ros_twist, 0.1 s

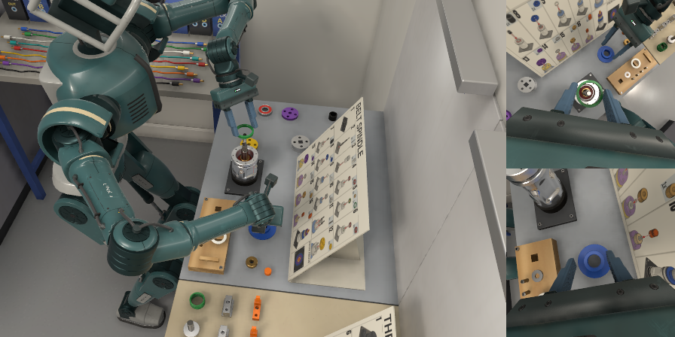R 456 -178 51, -1 50 -86, 100 1 0, 56. L 387 -5 207, 32 -38 -87, -76 -65 0, 48. Base. Camera 517 -911 1103, -8 65 -76, 99 13 1

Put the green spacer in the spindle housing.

right_twist: {linear: {x: 0.000, y: 0.000, z: 0.000}, angular: {x: 0.00, y: 0.00, z: 0.00}}
right_gripper: {position: 0.056}
left_twist: {linear: {x: 0.003, y: 0.003, z: -0.036}, angular: {x: 0.00, y: 0.00, z: 0.00}}
left_gripper: {position: 0.037}
cmd_vel: {linear: {x: 0.000, y: 0.000}, angular: {z: 0.00}}
